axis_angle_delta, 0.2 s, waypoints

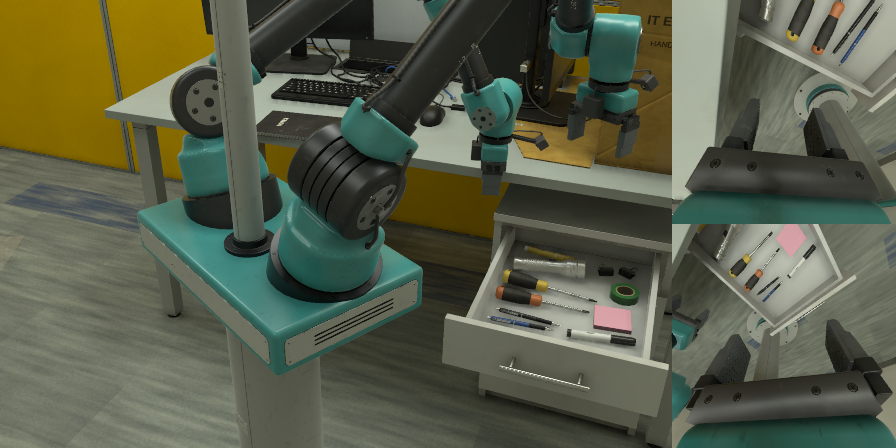R 589 -234 433, 0 0 -100, 0 -100 0, 94. L 587 14 251, -1 0 -100, -73 -69 1, 56. Camera -557 -971 990, 51 70 -49, 80 -60 -2

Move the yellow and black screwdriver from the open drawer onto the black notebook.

right position: 0.0 0.0 0.0
left position: 0.8 -3.1 -4.5; rotation: -0.06 -0.05 -1.00 6.0
